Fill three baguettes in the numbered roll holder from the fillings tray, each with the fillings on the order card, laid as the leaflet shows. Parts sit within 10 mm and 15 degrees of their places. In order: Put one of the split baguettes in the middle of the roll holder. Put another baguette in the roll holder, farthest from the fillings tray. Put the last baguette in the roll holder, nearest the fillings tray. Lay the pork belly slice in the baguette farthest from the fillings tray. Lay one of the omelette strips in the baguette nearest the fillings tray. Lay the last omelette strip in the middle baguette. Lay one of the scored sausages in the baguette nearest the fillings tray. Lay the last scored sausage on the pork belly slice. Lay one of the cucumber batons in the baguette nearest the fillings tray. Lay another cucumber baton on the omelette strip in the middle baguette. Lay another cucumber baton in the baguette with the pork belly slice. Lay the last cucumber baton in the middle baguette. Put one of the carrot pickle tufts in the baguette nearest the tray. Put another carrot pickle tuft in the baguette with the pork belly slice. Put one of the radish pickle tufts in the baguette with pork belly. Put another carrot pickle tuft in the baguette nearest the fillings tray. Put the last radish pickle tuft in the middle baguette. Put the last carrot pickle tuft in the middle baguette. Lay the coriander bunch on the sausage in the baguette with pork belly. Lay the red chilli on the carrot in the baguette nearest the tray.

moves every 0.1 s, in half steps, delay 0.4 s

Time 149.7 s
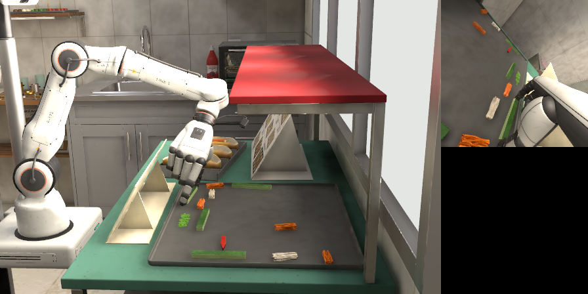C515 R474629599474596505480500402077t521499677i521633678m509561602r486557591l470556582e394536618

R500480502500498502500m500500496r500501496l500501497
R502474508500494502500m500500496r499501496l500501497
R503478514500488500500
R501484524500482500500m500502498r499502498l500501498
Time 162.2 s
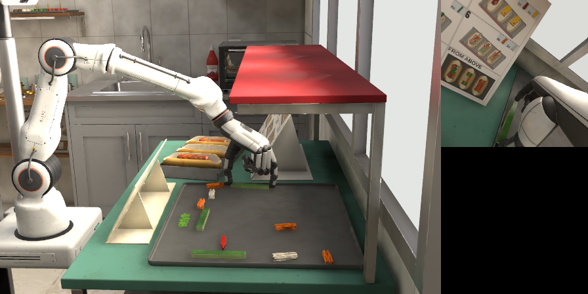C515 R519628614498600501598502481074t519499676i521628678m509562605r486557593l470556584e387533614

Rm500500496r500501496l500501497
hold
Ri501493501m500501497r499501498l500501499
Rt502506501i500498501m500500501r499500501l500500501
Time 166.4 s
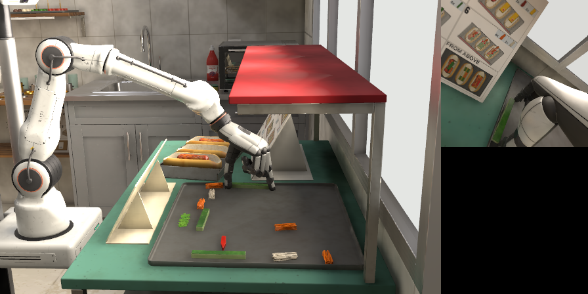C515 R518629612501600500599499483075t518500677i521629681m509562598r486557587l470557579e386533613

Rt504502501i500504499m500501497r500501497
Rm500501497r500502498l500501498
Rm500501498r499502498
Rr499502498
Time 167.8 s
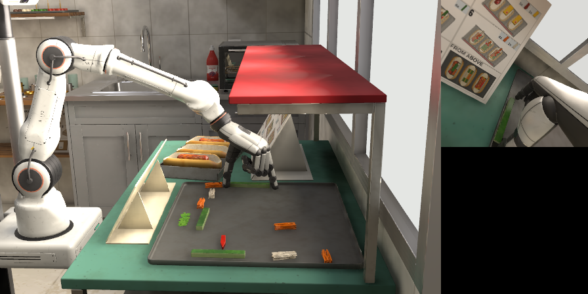C515 R518630613501600500599499483091t521490677i521641678m509562601r486558588l469556581e386533614

R495498503500496500500r500500503l501499501
R493498504500496500500r500499502
R491498506500496502500l500499501
R493498504500496502500
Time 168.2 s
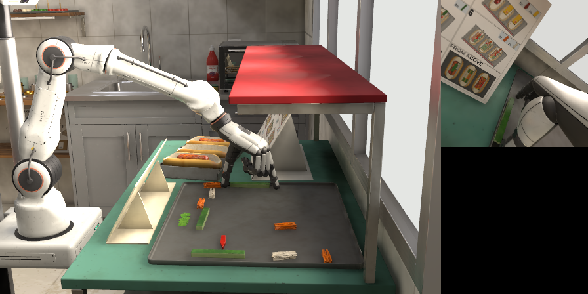C515 R518630613501600500599499483091t522488676i521639679m509562605r486558592l470556583e386533614

hold
R500498500i500506498
R503498503500498500500i500507498
R504500507500496500500
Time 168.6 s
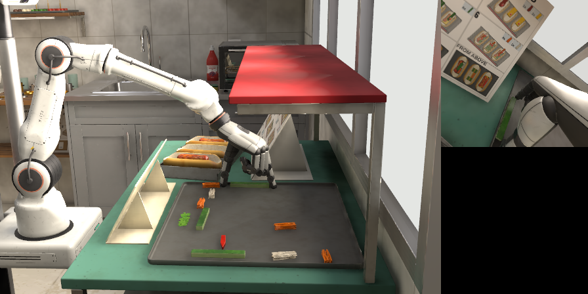C515 R517629614500600500599500486089t521489676i521638679m509562605r486557594l470555585e385533614

R503500512502494500500i500505499
R500498510
Ri500501500
hold
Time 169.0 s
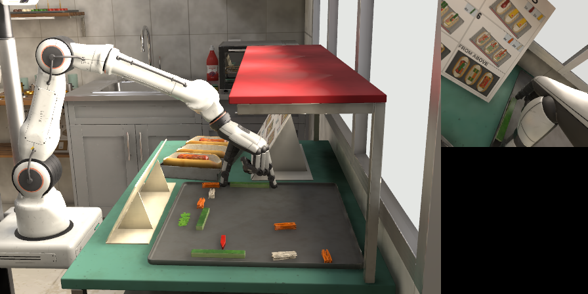C515 R517629615500600500599500488091t521489676i521640679m509562605r486557594l470555585e386533614

hold
hold
hold
R498498500
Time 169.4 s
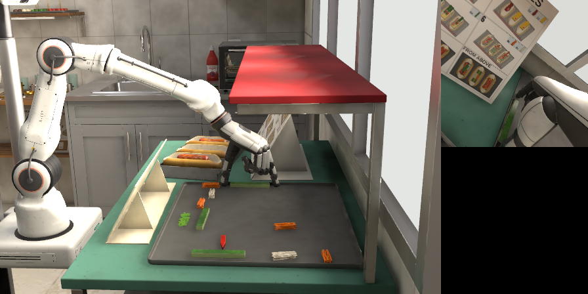C515 R518630617500600501599500490092t521489676i521643678m509562605r486557594l470555585e386533614

Rt500504501i500499500
Rt500510501i500494500
Rt500513500i500491499
Rt500510499
Rt500498500i500505499
Rt500500502i500501502m500500497r500501497l501501497
Rt500502502i500498502m500499495r500500496l501501496
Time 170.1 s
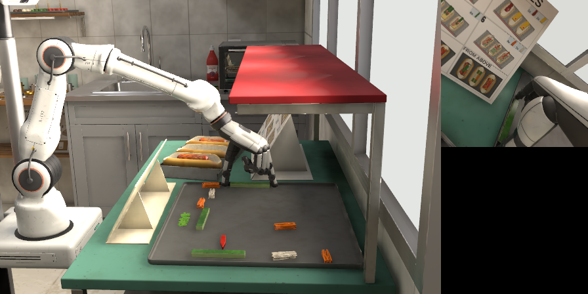C515 R518629617500600501599500490081t521496677i521635680m509562605r486557594l470555585e386533614

Rt500510500i500490500r500500496
Rt500509500m500500495r500500496l501501496
Rm500500495r500500496
Rr500501496l501501497
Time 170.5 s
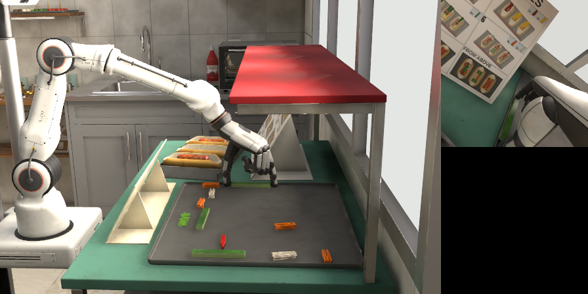C515 R518630617500600501599500490081t521497678i521638679m509562604r486557592l470556583e386533614

R498496498i501494501m500500496r500501496l500501497
R496484501498500500500m500500496r499501496l500501497
R492470502
R483464508500502500500i500494501m500501496r499501497l500501497
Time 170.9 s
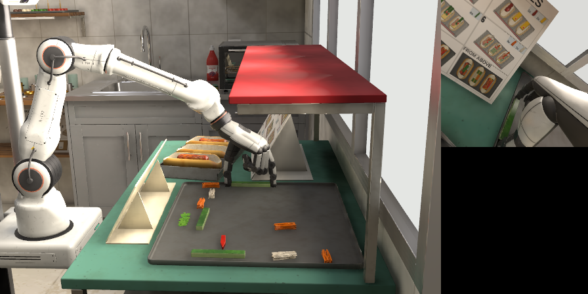C515 R518630617500600501599500490076t521501677i521634678m509561597r486557587l470557578e386533614

R473466516500504500500
R459464536500508500500
R451460554500510500500t501507500m500502498r500502498l500501499
R447460573500510502500
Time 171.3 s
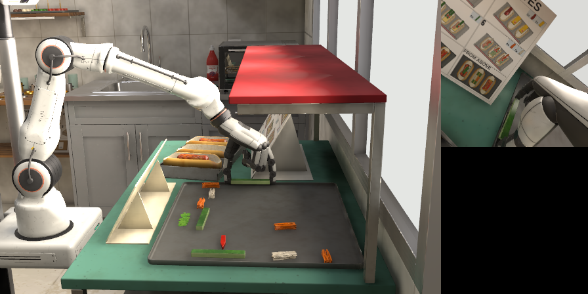C515 R517626617500600500599500490076t521501677i522634678m509561593r486558583l470558575e383532614

R447462585500508502500
R451470593500506502500
R454478598500506502500
R457484600500506502500
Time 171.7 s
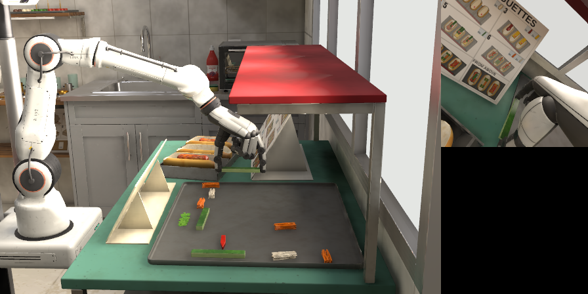C515 R509619625500600500599500484076t521501677i521634679m509563590r486559580l469559573e376530615

R459488601500504502500
R461490603500502502500
R461496603500502502500
R461500603500502502500
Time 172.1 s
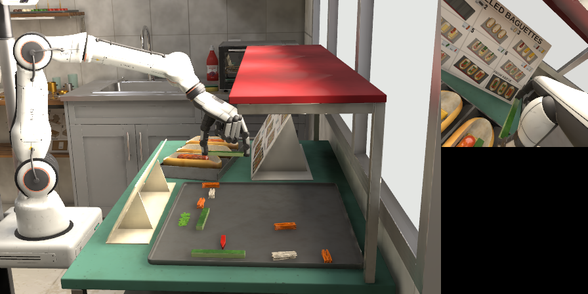C515 R498612647501600500598499478076t522502677i521634679m509564589r486560579l469560572e368530616

R461506601502502502500
R465512590502502502500
R471514574
R481512551
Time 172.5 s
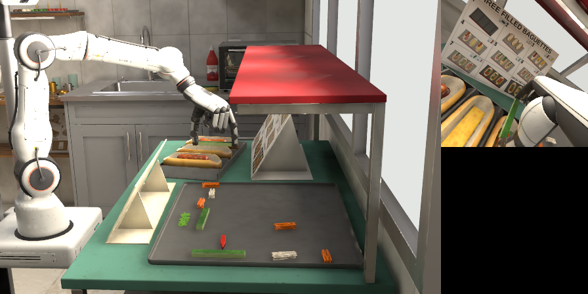C515 R489611670501600499597499475076t522502677i521634679m509564589r486560579l469560572e370530619

R487508532502500502500
R493502514
hold
hold
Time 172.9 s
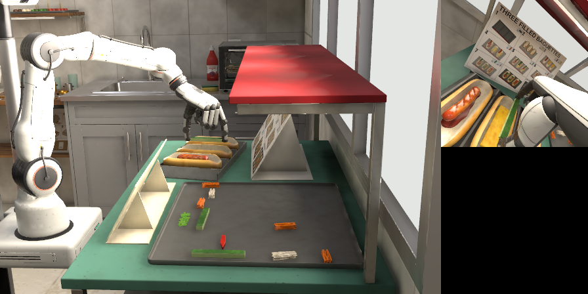C515 R482613688501600499596499474076t522502677i521634679m509564589r486560579l469560572e373531625

hold
hold
hold
R499500496
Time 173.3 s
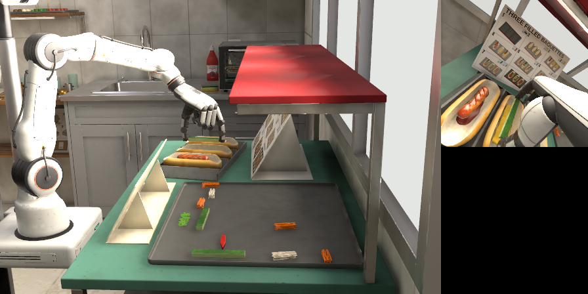C515 R481614691500600500596500473076t522502677i521634679m509564589r486560579l469560572e374531625

hold
hold
hold
R500510500500502500500
R500522500500502502500
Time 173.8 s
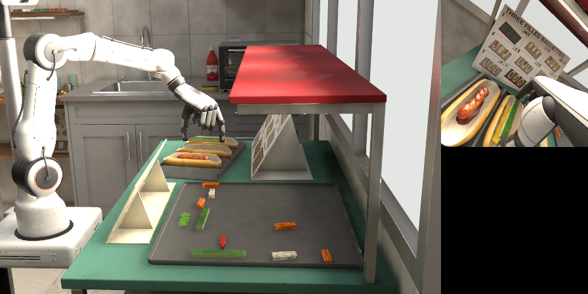C515 R481614691500600500596500474076t522502677i521634679m509564589r486560579l469560572e374531625

R500526500
R500520498t500504501i500495501r500501500
R500510498t500501500i500498500
Rt500499500i500501500r500499500
Rt500499500i500502500r500499500
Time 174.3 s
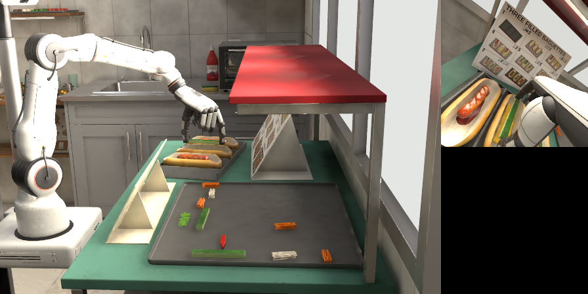C515 R481617691499600500596501473076t522502677i521634679m509564589r486560579l469560572e375531626

Rt500499500i500502500
Rt500498500i500502500
Rt500494500i500504500m500499503r500500502l500499502
Rt500494500i500504500m500499508r500497504l500500504
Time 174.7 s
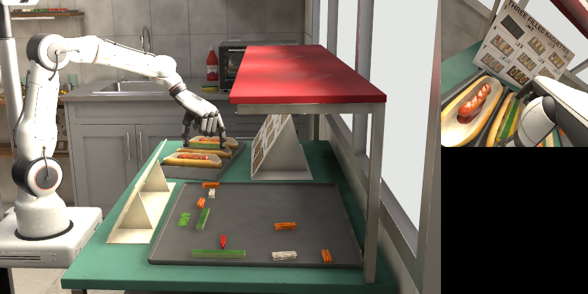C515 R482620691499600500596501473079t521500677i521636678m509564589r486560580l469560573e375531627

Ri500502500m500499508r500498508l500498505
Ri500499500m500500509r500499506l501497508
Rm500500508r500500504l502496505
Rm500499507r500500503l501499503
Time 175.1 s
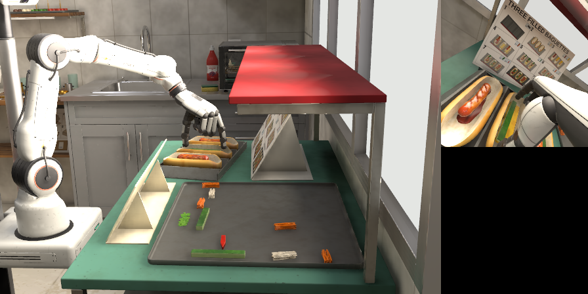C515 R482620691499600500596501473085t521495677i521640678m509563590r486559581l469559574e375531627

Rr500500503l500500503
Rr500500503l500500503
Rm500500501r500500503
Rr500500503
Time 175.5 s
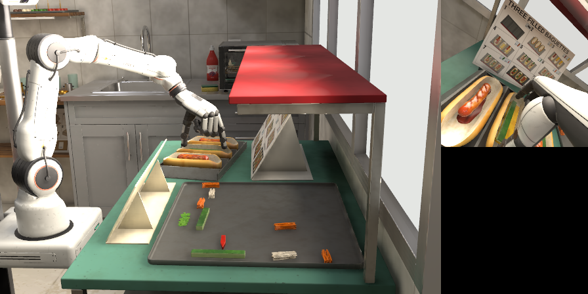C515 R482620691499600500596501473087t521493677i521640678m509563601r486557588l469556581e375531627

R499486494500502498500
R499476488500504498500t500497500i500503500
R500474473498508500500
R502478454498512500500t500498500
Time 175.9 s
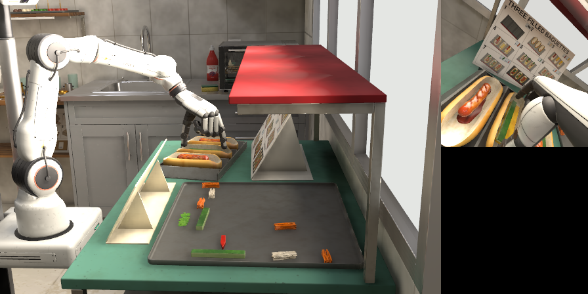C515 R482620691499600500596501473087t521493677i521640678m509562605r486557592l469556584e375531627

R503480432498520502500
R503486413497526503500
R502490399497530503500
R503492393497532503500
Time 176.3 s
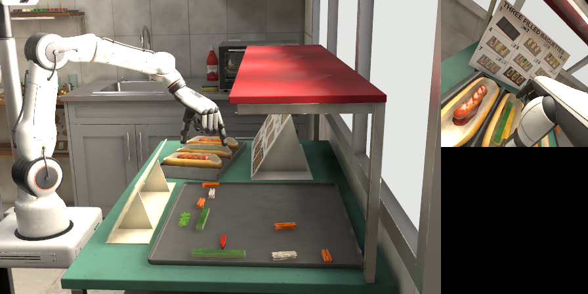C515 R482615687500600499595500468091t521490677i521643678m509562605r486557594l469556584e373531625

R502496391495532503500
R502500391495532503500
R502502391495532503500
R502502389495534503500
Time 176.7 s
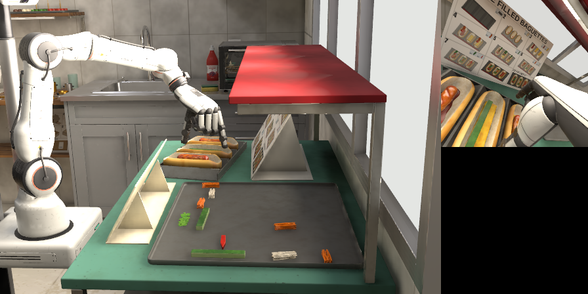C515 R482613668498600498586501450091t521490677i521643678m509562605r486557594l469556584e370530620

R500504389495534503500
R500506389495532503500
R502508389495532505500
R502510391495532505500
